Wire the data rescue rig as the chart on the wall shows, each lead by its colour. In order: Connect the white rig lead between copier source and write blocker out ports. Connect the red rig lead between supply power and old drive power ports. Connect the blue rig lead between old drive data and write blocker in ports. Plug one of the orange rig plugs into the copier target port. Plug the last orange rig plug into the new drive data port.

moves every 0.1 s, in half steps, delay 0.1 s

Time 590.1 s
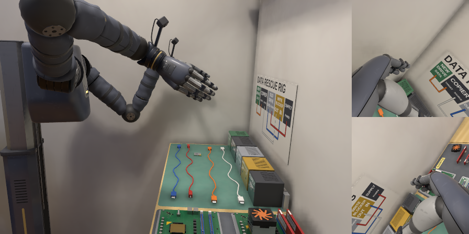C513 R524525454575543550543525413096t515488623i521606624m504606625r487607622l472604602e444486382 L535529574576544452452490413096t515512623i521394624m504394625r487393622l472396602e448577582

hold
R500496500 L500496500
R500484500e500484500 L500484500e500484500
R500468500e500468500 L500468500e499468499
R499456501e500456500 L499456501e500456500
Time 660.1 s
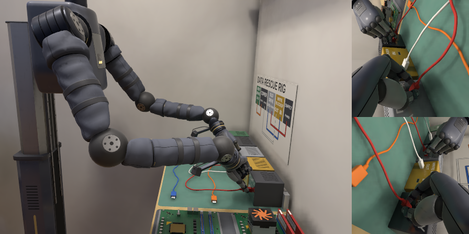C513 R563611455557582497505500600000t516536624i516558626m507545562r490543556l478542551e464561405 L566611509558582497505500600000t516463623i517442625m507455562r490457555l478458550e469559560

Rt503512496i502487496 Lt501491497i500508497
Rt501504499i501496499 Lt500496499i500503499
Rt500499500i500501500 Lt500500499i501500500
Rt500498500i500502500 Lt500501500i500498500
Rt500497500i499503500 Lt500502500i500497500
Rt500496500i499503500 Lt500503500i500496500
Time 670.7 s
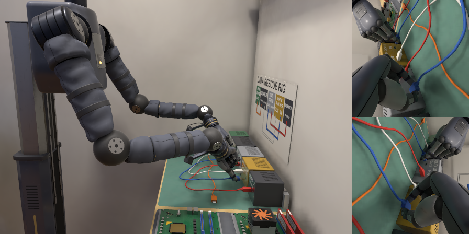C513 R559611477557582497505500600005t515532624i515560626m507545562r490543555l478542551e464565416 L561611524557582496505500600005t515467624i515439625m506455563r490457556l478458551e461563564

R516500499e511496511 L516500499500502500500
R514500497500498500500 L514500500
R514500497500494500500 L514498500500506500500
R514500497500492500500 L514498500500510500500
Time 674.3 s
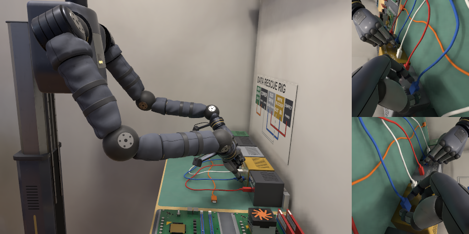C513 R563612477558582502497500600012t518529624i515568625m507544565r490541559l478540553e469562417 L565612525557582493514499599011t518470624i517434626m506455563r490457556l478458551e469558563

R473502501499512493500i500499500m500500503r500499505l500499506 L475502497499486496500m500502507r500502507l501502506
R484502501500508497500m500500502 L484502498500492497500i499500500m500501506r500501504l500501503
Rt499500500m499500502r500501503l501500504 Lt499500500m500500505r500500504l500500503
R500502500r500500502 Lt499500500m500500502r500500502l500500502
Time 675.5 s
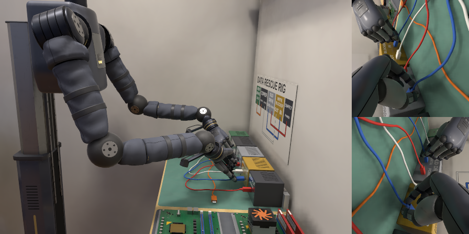C513 R558613477563577492513500599001t515535625i516558626m506543574r490540566l479539560e458568419 L561612524560580498504500600001t515465625i516442626m506456574r490460566l479461560e460563564

R503498494501488507500t500502500i499500500m500501500r499500500l500499500 Lt500498500i500501500m500501500r499500500l500499500
R506494492501480513500t500499500i499500500 Lt500501500i500499500m500500501
R513492490501480510500t500507498i501492497m500500499r500500499l500500499 L507496501501510504500t501493498i501507498m500500499r500500499l500500499
R518494493500484506500m500500497r500500497l501500497 L516494504501518507500t501487495i502513495m500500497r501500497l501500497
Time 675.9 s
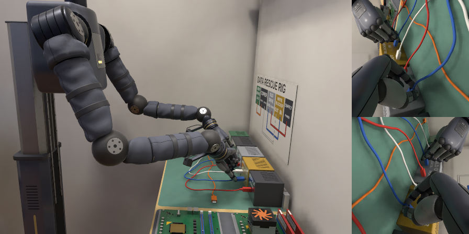C513 R558612477558581498503500600000t516537624i516555625m506544574r490540566l479538559e462565416 L561612524560580497505500600000t515464624i516444625m506456574r489460566l478460559e460563564

R525496495499484501500t499506498i501493498 L521496504500520506500t501490497i502510497
R531498492500484500500t499506498i501492498m500500497r500500497l501500497 L525498503501520501500m500500497r500500497l501499497
R537500489501484499500t497507498i501491497m500500497r500500497 L528500503500518500500t498493498i501509497m500500497r500500497
R543500489500486497500t497507498m500500497l500500498 L531500500499514499500t497494498i500508497m500500497l500500498
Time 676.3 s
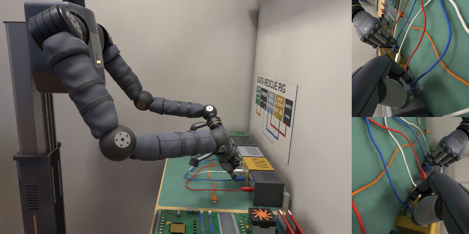C513 R559612477556583504492500600000t519539623i517555625m506544571r490540562l479539556e469562415 L562611525556582490518500598000t519462623i517445625m506456571r490460563l479460556e468559564

R545500489t496505498i501493497m500500497r500501497l500501498 L534500500t496496499i500507498m500500497r500500497l500500498
R545500492t495502499i501494498m500500497 L535500499t496498499i501506498m500500497l500500498
R544500493t494501500i500494498m500500497 Lt495499500i501506498m500499498r499499498l500499499
Rt494503499i500491497r500502499l500501499 L531502500500498497500t494500500i500505498r499498500
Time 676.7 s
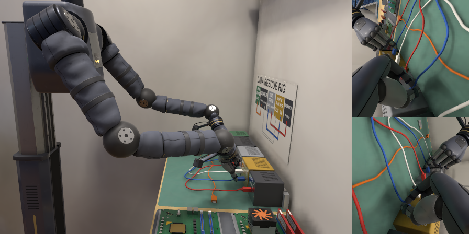C513 R560611476555583508485500599000t522540623i517557626m506544566r490540559l479540553e472560415 L563611525555583486524500597000t522460623i517443626m506456566r490460559l479460553e472556563

R521506496500510497500t494505498i501488496m500500498r500501499 L521502499500492497500i500506498m500500501r500499501l500500501
R513506499501516496500r500501498l500501499 L513502499500486497500t494499500i500507498
R510506499500512497500m500501498r500501498l500501498 L511500497500488497500t495497499i501509497
Lm500500499r500499498l500500499
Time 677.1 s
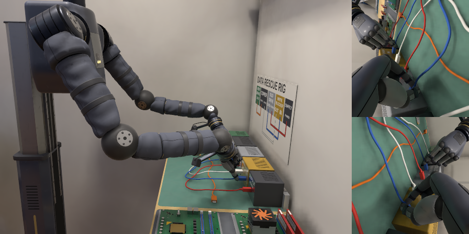C513 R561611477557582505491500600000t521539623i517555625m506544564r490542557l478541552e470561415 L563611525556582489519500598000t520461623i516444626m507456567r490459560l478460554e469558564

Li501508498
Lt495497499i500507498
R511504494500504500500 L514500500499496499500
R504506499500516500500 L504500499499484499500t495498500i500506498
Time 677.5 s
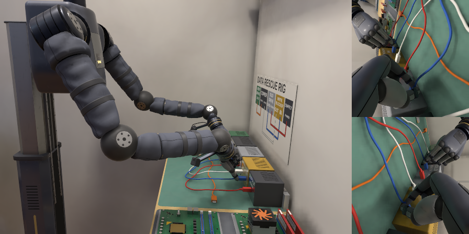C513 R560611477557582505492500600000t521539623i517555625m506545563r490543556l478542551e469561415 L563611525556582490518500598000t520461623i516444626m507456566r490458558l478459553e468559564

R496506501499524499500 L494500497500476497500t496499500i501504499m500500501r500501501l501500501
R494506500499518499500 L496500499501482499500t497499500m500500502r500501502l501500502
Rt498506499i501491497 L499500499500492500500m500500503r500501503
R499502499500502500500 Lt498499500i500503499m500500503r500500503l500501502
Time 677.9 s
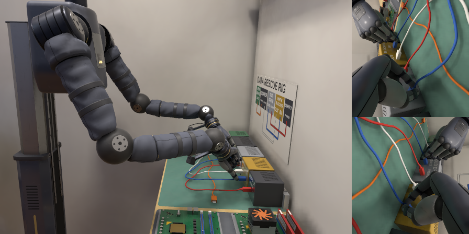C513 R560611477557582498504500600000t517539623i517555625m506545563r490543556l478542551e465564416 L562611524557582497506500600000t517463624i516444626m507456567r490459559l479460554e463562564

Rt499505499i501492497 Lm500500503l500501502
Rt499503499i501493498 Lr500500502
Rt498502499i500494498m500499502r499500501l501500501 Lm500500502l500500502
Rt498500500i500496499m500500502 Lt499500500i500501500r500501502
Rt499494501i500503500m500498504r500499504l501498503 Lt499505500i500496500m500500502
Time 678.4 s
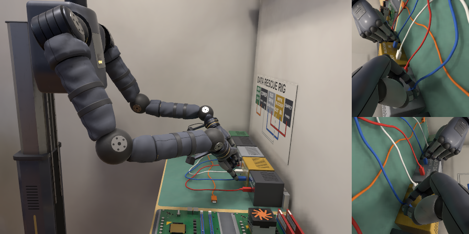C513 R560611477557582497505500600000t516539623i516556626m506545564r490542557l478542551e465564416 L562611524557582497505500600000t516463625i516444626m507456571r490459563l478461557e462562564

Rt499488501i499510500m500499507r501497505l500499504 Lt499510500i499490500m500500503r500500502l500500502
Rt499487501i499513500m500499504r500498507l501498507 Lt499511500i499488500r500500502
R500500500i499511500m500500502r500500504l500499505 Li499491500
Rt500495500m500500502r500501503l500499504
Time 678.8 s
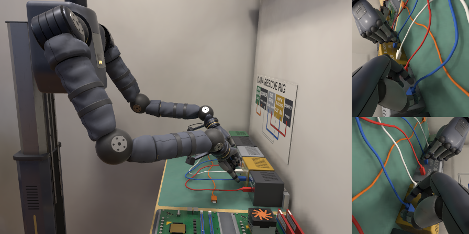C513 R560612476557582497505500600012t515528625i515566626m506543570r490540563l479539557e465564416 L562612524557582497505500600013t515473625i515434626m507456574r490460565l478461559e462562564

Ri500501500r500500502
Rm500500502
Rm500500502
Rm500500502
R497490497m500500502 L496492504500498500500
